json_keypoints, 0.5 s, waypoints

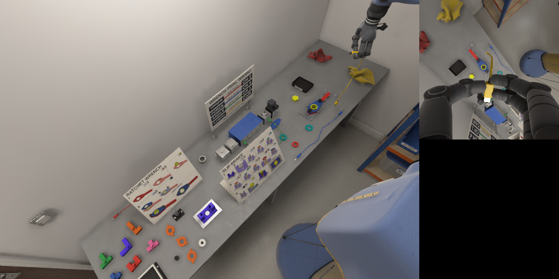R 725 -559 1332, 1 0 -100, -88 48 -1, 7, tips 0 -16 158, 15 11 158, -15 15 160. Base. Camera 139 513 2245, 51 -14 -85, -47 -87 -14
{"arm": {"points": [723.8, -559.1, 1451.6, 736.9, -565.3, 1331.7, 713.1, -552.4, 1331.5], "thumb": [0.0, -16.3, 158.0], "index": [15.2, 11.5, 158.5], "middle": [-15.2, 15.0, 159.8]}, "base": [0.0, 0.0, 0.000]}

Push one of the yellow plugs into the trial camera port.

{"arm": {"points": [723.9, -559.1, 1451.7, 734.0, -563.6, 1331.8, 716.1, -553.9, 1331.6], "thumb": [0.0, 0.4, 147.6], "index": [15.2, 0.4, 152.2], "middle": [-15.2, -1.0, 151.3]}}
